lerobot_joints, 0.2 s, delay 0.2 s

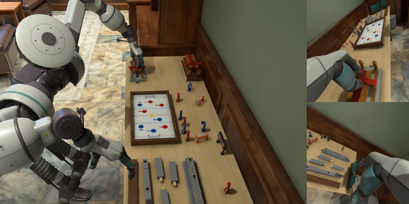R joints 55 108 -1 131 93 -67 42, 542 -400 367, 0 0 -100, 100 0 0, 119, tips 21 -14 152, 30 130 154, 6 130 155. L joints 42 126 -66 97 9 46 67, 376 752 112, 0 0 -100, -81 58 0, 17, tips 21 -38 153, 33 -75 155, 9 -75 155. Torso joints 361. Base. Camera 766 -932 1127, -12 77 -63, 99 16 2
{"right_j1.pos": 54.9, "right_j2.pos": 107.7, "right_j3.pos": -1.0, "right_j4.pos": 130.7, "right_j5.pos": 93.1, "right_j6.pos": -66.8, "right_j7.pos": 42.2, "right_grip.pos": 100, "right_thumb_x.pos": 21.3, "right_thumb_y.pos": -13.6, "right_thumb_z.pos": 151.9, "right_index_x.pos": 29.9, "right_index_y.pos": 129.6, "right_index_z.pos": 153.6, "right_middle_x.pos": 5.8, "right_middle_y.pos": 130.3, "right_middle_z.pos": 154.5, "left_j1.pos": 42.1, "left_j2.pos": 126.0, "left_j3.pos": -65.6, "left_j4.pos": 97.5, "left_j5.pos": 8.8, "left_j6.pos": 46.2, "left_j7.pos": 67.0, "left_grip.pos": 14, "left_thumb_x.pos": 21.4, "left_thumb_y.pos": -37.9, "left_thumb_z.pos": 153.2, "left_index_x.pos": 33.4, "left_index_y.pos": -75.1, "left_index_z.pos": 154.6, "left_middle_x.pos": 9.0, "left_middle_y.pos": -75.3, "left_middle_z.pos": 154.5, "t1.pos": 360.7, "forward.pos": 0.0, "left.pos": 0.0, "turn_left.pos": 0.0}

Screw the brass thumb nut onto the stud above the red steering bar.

{"right_j1.pos": 55.0, "right_j2.pos": 107.7, "right_j3.pos": -1.2, "right_j4.pos": 130.7, "right_j5.pos": 93.1, "right_j6.pos": -66.9, "right_j7.pos": 42.2, "right_grip.pos": 100, "right_thumb_x.pos": 21.2, "right_thumb_y.pos": -13.5, "right_thumb_z.pos": 151.9, "right_index_x.pos": 30.0, "right_index_y.pos": 129.5, "right_index_z.pos": 153.6, "right_middle_x.pos": 5.7, "right_middle_y.pos": 130.2, "right_middle_z.pos": 154.5, "left_j1.pos": 37.0, "left_j2.pos": 120.6, "left_j3.pos": -56.0, "left_j4.pos": 88.4, "left_j5.pos": -7.1, "left_j6.pos": 66.8, "left_j7.pos": 53.0, "left_grip.pos": 1, "left_thumb_x.pos": 22.6, "left_thumb_y.pos": -48.9, "left_thumb_z.pos": 150.2, "left_index_x.pos": 32.4, "left_index_y.pos": -69.1, "left_index_z.pos": 152.6, "left_middle_x.pos": 8.8, "left_middle_y.pos": -70.7, "left_middle_z.pos": 152.7, "t1.pos": 360.7, "forward.pos": 0.2, "left.pos": 0.1, "turn_left.pos": 0.0}
